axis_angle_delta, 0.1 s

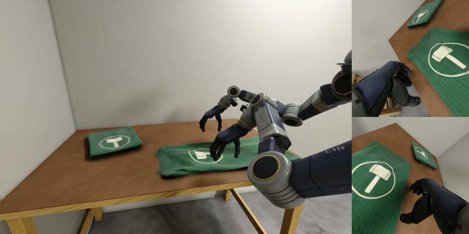R 576 -364 922, 1 0 -100, 92 40 1, 71, tips 15 4 125, 21 90 125, 4 90 125, -12 91 122, -28 91 109. L 459 -103 925, 0 0 -100, -92 -39 0, 71, tips 15 -4 125, 21 -90 125, 4 -90 125, -13 -91 122, -27 -91 108. Base. Camera 391 517 1275, 40 -87 -30, -91 -41 -2

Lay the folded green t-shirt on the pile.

right position: -0.9 -0.7 -0.9; rotation: 0.02 0.02 1.00 3.0; gripper: 7.3; thumb: 0.0 -0.1 0.0; index: 0.0 0.1 0.0; middle: 0.0 0.0 0.0; ring: 0.0 -0.1 0.0; little: 0.0 0.2 -0.1
left position: -1.3 -3.5 -1.0; rotation: -0.04 0.03 1.00 3.3; gripper: 7.2; thumb: 0.0 0.1 0.0; index: 0.0 0.0 0.0; middle: 0.0 0.1 0.0; ring: 0.0 0.1 0.0; little: 0.0 -0.1 0.0
base: 0.0 0.0 0.0
